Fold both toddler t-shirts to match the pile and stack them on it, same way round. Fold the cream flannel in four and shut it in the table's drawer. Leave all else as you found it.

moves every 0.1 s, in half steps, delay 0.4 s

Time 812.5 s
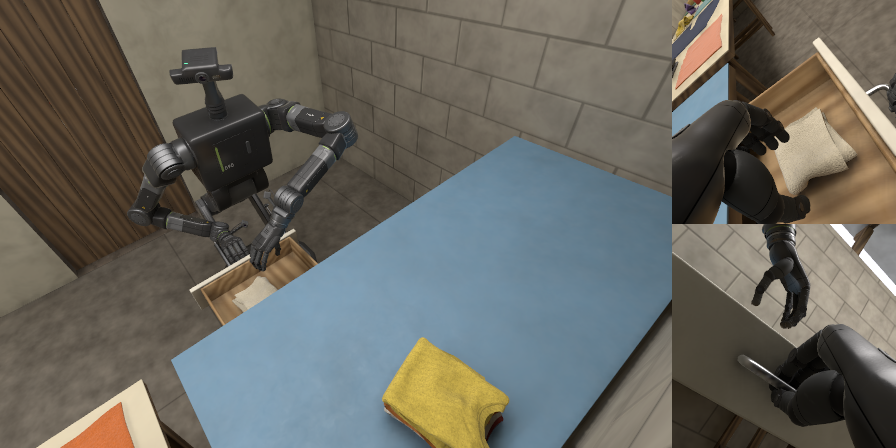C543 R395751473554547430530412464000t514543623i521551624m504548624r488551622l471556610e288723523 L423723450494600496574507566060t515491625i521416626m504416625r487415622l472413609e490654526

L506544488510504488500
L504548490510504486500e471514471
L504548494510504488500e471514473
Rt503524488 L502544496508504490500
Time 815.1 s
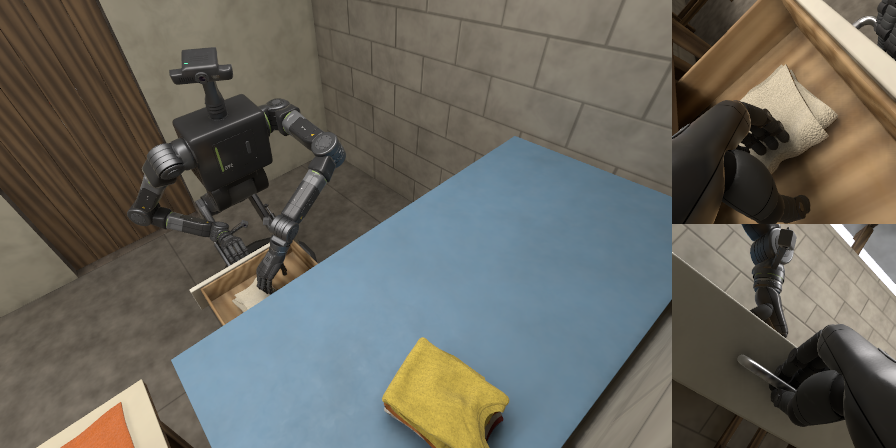C543 R395751473554547430530412464000t515543623i521551624m504548624r488551622l472556610e288723523 L425748447511599509578486561060t515491625i521416626m504416625r487415622l472413609e479666515

hold
L502502502
hold
Rl501497499 Lm501499500
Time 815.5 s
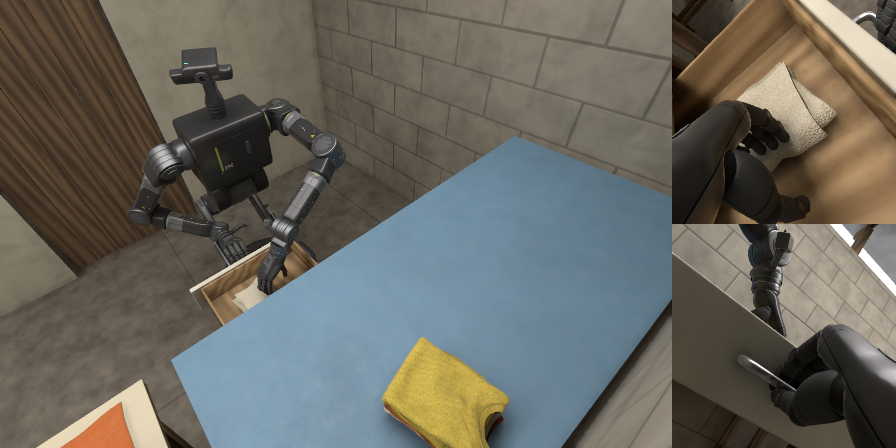C543 R395751473554547430530412464000t515543623i521551624m504548624r488551622l472556610e288723522 L425749447511599508578486561060t515491625i521416626m504416625r487415622l472413609e479667515

Li500499499
Rt504524488 L502498502500500502500
L502488502e502490500
L502478502498500502500m500499500
Rt504524489 L502468502498500502500
L504462502498500504500i500500501m499500500
L504458504498500504500
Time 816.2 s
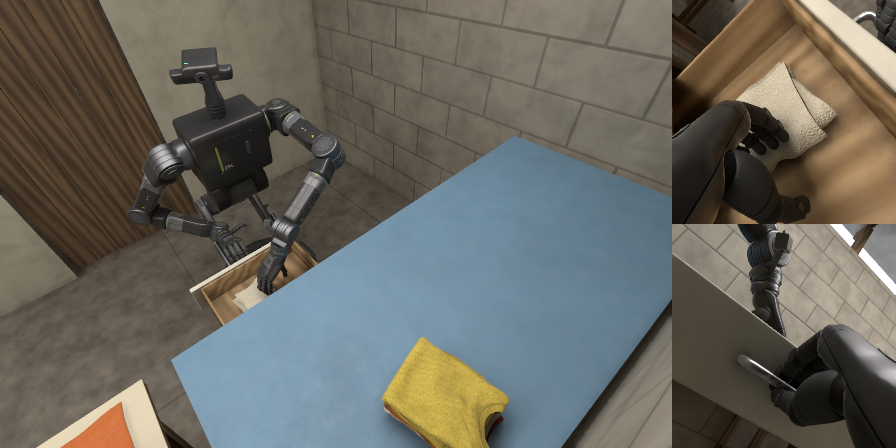C543 R395751473554547430530412464000t515543623i521551624m504548624r488551622l472557609e288723522 L425749447510599508578487561060t515491625i521415625m505416625r487415622l472413609e479667515

L506454504496500504500
L508450506496500504500i500501500
L512450510496500506500e521474519
Rl502497499 L516448513496500506500
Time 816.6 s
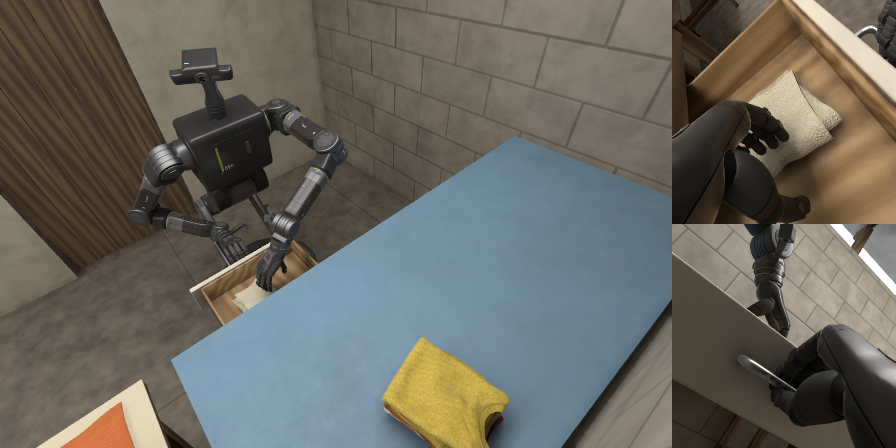C543 R395751473554547430530412464000t515543623i521551624m504548624r488551622l472557609e288723522 L426741447508599506578490561061t515491625i521415626m504415625r487415622l472413609e482664517

L524446515496500506500
L529450519496500506500
Rl501497499 L533454521496500506500
L533462523496500506500
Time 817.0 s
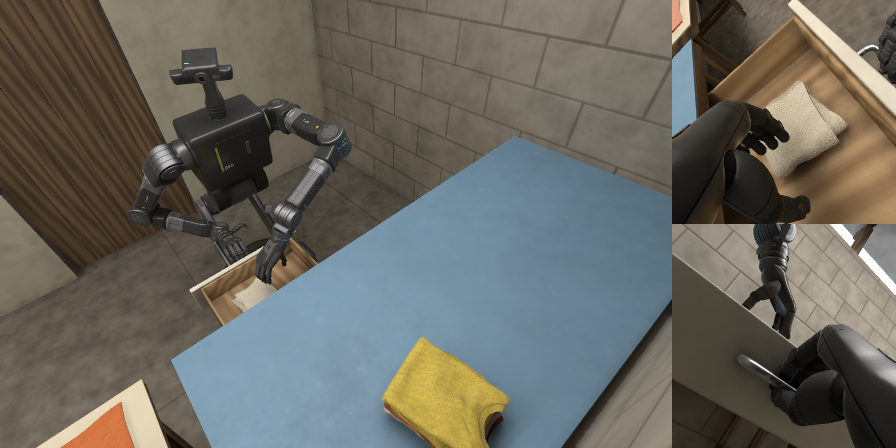C543 R395751473554547430530412464000t515543623i521551624m504548624r488551622l472557609e288723522 L428733448505600504579494562060t515491625i521416625m504415625r487415622l472413609e486658521

L535466523496500506500
Rr500496498 L535470525496500506500e529492539
L537472525496500506500
L537478527496500504500
